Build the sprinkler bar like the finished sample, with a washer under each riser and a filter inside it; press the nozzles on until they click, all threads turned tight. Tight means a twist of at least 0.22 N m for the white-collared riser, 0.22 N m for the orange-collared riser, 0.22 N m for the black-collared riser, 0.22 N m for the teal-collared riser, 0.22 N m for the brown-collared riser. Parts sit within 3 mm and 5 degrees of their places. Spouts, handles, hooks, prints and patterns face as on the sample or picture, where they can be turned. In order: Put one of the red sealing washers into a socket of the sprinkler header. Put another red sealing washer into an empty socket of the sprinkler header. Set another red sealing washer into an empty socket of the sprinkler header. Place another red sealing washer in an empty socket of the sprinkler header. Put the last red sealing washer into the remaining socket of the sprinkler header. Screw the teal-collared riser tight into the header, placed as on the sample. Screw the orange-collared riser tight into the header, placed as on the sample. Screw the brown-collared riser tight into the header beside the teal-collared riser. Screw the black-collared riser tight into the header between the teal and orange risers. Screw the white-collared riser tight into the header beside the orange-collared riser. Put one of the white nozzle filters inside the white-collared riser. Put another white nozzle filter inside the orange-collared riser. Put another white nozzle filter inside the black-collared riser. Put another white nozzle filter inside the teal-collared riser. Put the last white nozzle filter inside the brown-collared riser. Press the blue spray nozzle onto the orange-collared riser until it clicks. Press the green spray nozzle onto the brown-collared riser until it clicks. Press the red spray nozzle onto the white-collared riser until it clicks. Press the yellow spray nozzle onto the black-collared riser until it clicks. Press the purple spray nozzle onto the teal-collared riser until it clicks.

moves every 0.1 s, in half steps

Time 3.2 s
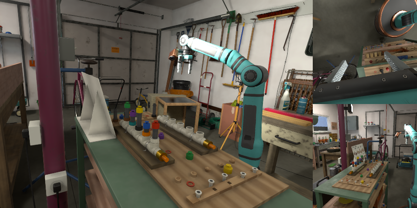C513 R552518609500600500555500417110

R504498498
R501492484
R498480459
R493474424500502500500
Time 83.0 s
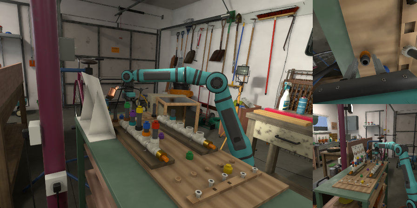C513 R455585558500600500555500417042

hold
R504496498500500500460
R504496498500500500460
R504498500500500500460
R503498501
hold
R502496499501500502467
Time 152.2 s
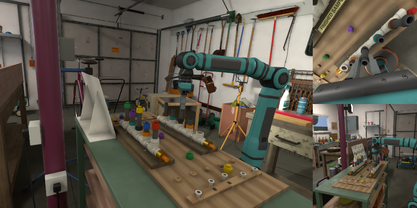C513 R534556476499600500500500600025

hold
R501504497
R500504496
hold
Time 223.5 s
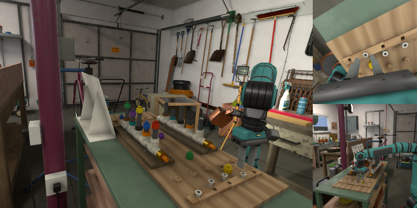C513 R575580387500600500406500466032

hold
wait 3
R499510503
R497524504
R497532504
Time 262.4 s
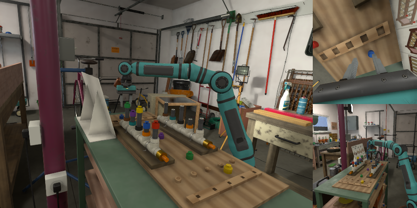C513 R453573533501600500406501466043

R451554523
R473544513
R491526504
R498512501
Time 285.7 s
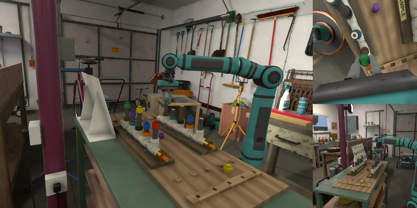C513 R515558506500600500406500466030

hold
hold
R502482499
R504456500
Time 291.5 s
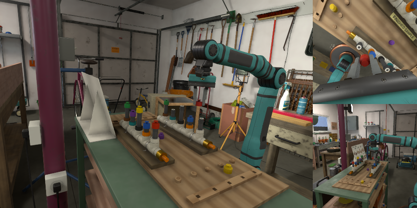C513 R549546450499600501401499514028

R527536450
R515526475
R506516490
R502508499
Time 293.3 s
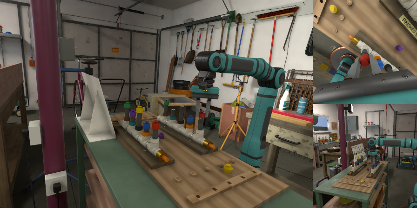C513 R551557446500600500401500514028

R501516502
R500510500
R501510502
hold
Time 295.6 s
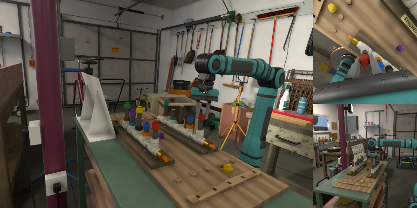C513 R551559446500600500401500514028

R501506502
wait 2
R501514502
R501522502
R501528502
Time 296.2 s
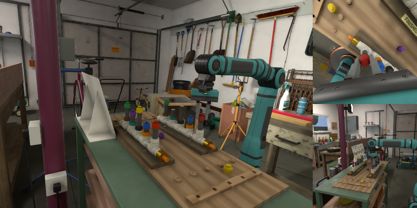C513 R551559446500600500401500514028

R501532502
R501532502
hold
R501514502
R501506502
R501500502
R501494502
hold
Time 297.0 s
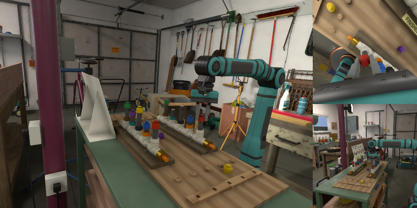C513 R551561446500600500401500514028

hold
R502494504
hold
hold
R503498501
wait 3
R501498502500500500515
hold
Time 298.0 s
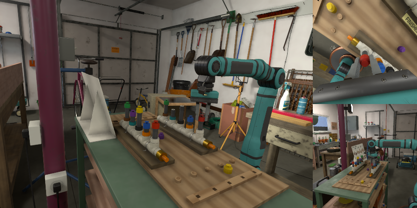C513 R551561446500600500401500514029

hold
hold
R503488501
R503466501
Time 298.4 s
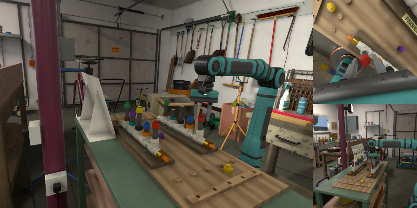C513 R551560446500600500401500514043

R504450494
R508446479500498500500
R515458453500494500500
R527480421500488500500
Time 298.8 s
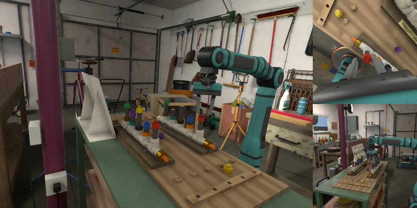C513 R552551440500600500401500512043

R535502397500486500500
R539520386500482500500
R540532384497480499500
R539544386497480499500
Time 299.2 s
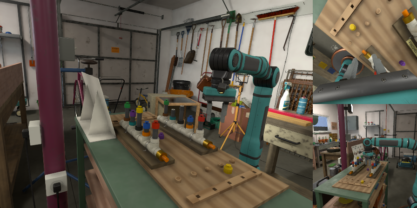C513 R558554423500600501400500503043

R537556392497480499500
R535568400500480500500
R531578410500480500500
R524586429498482501500
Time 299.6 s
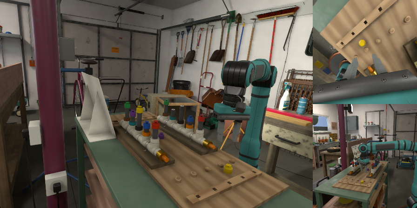C513 R565568403500600501401500489043

R519584451497486499500
R512570474
R506548488499496498500
R501526497
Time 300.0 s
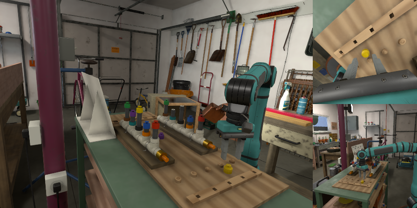C513 R567580397500600500401500484043

R501514502500498500500
hold
R501500502
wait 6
R502498504
hold
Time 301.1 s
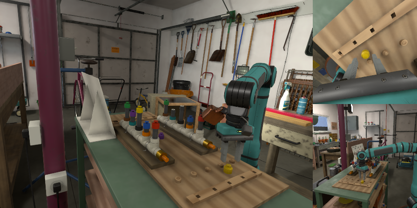C513 R567581397500600501401500483043

hold
hold
R499516503
R498534505
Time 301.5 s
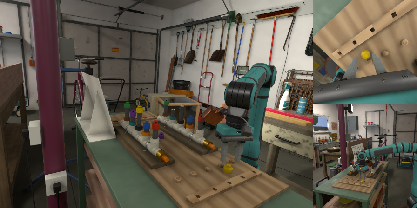C513 R567583398500600500401500483043

R498546505
R498544505498500501500
R499532503
R501522502
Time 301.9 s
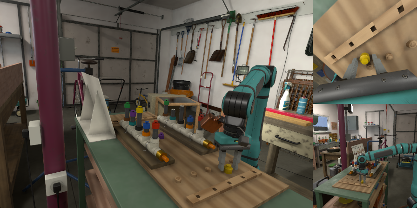C513 R566590398500600500401500483043

R501510502
hold
hold
hold
R501498502500500500460
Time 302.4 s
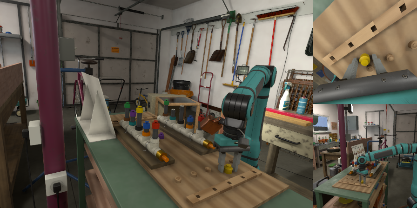C513 R566591398500600500401500483042

R501498502500500500460
R501498502500500500468
hold
R501484502
R501458502
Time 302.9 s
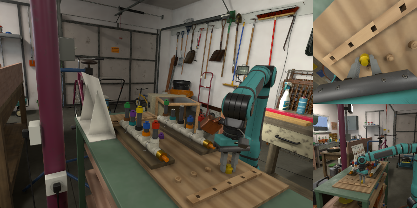C513 R566591398500600500401500483028

R499424507
R495396518
R489382529
R483378543
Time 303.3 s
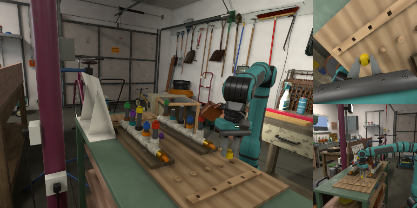C513 R565575400500600500401500483028

R479386559
R472394573
R468408586
R461418596
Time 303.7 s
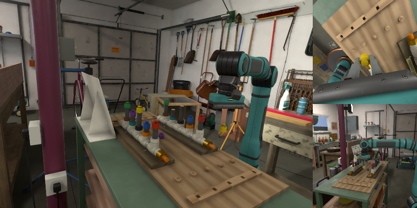C513 R560556412500600500401500483028

R458430604
R456440609
R454452614
R454460619
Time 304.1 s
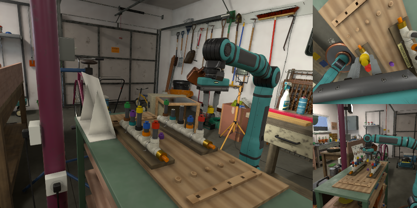C513 R552545431501600499401500483028

R453468620
R453476620
R451486621
R452492622
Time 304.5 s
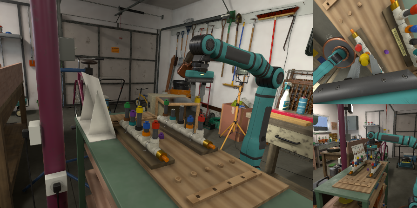C513 R543540452501600499401500483028

R453500620
R457508611
R464516592
R474522567
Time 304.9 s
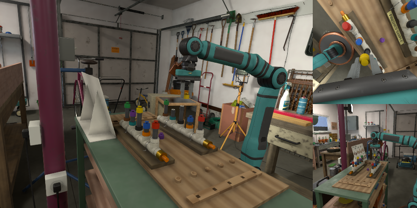C513 R535541471501600499401500483028

R486522540
R495516518
R501510506
hold
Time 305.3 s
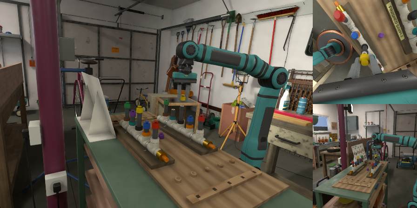C513 R533544476500600500401500483028

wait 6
R502498499
hold
hold
R503514501
R503526501
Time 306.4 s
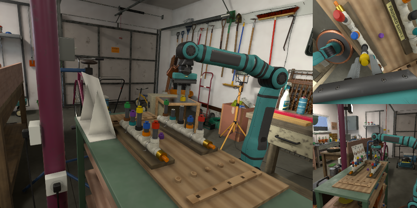C513 R533545476500600500401500483028

R503534501
R503530501
R503522501
R503516501
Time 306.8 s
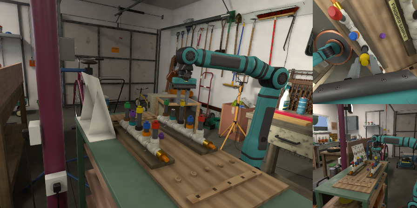C513 R533551476500600500401500483028

R503512501
R503510501
hold
hold
R502506504
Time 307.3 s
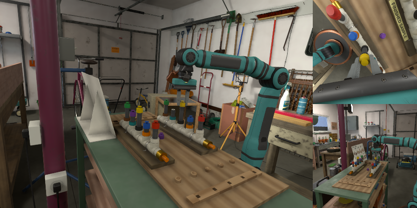C513 R533552476499600500401499483028

R503502505
R504502503
R506500499
R505498497
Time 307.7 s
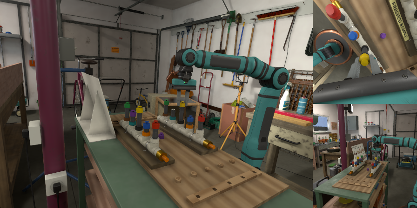C513 R533552477500600500401500483028

R504498494
R500498496
R498498496
R498500501
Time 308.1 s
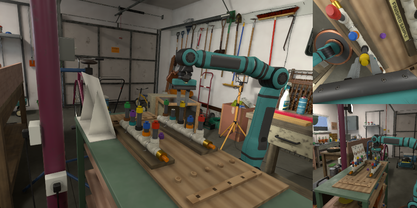C513 R533552476500600500401500483028

R499500503
R502500504
R504500505
R504502503
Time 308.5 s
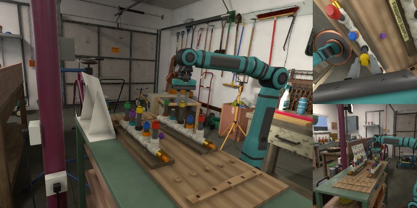C513 R533552476500600500401500483028

R504506498
hold
hold
hold
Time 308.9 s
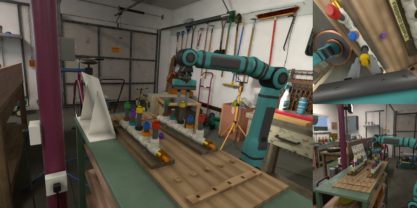C513 R533553476500600500401500483028

R502512499
R502522499
R503526501
R502530499
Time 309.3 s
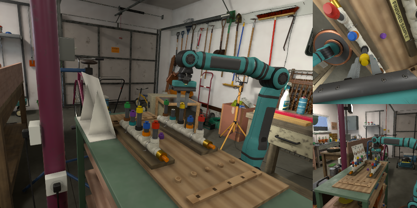C513 R533555476500600500401499483028

R502526499
hold
R502516499
R502506499
R502500499
R503496501
R503494501
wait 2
R504494498500500500515
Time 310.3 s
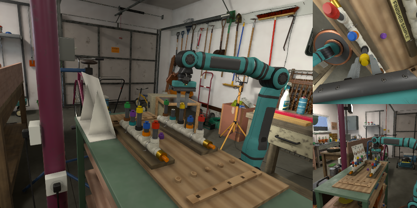C513 R533554476500600500401500483028

hold
hold
hold
R501484502
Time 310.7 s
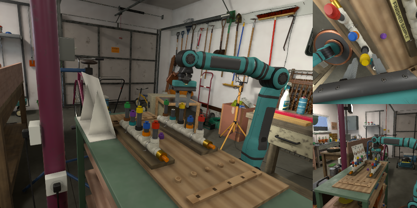C513 R533554476500600500401500483043

R501460502
R492438497500498500500
R479426488500496500500
R454448477500492500500
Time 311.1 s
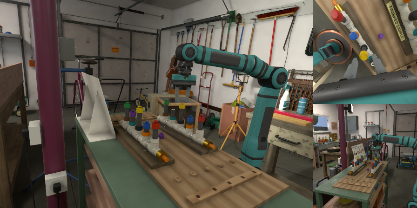C513 R532545476500600500402500482043

R428488465500490500500
R417538460500488500500
R419576461500486500500
R435600466500484500500
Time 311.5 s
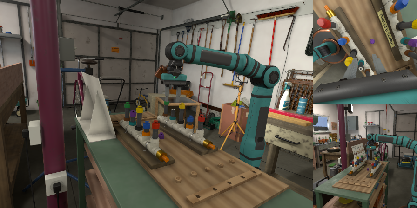C513 R518549469500600500403500475043

R450612475500484500500
R465616481498486501500
R477614489499488503500
R488598494499490503500
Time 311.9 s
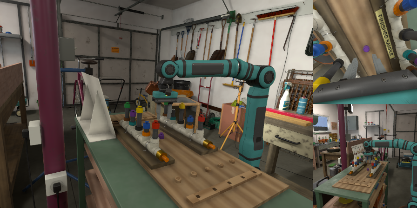C513 R510569465501600500406500466043

R496574497
R500548500500496500500
R502526499
hold
